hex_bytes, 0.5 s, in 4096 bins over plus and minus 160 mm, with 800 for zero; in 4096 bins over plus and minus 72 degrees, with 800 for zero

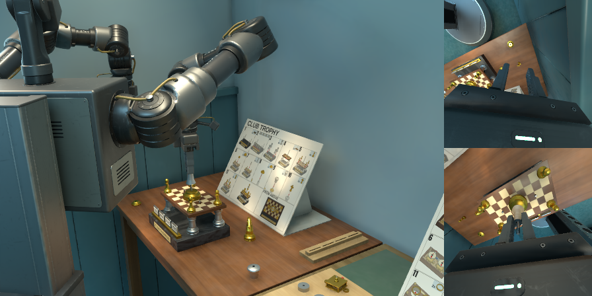R -120 472 1316, 0 100 0, 27 0 -96, 16. L -350 361 1556, 0 100 1, 12 -1 99, 37. Base. Camera 674, -1 30 95, 100 4 0

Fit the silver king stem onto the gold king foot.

8088028F5800800800FFF800800800800800800AA3800800800
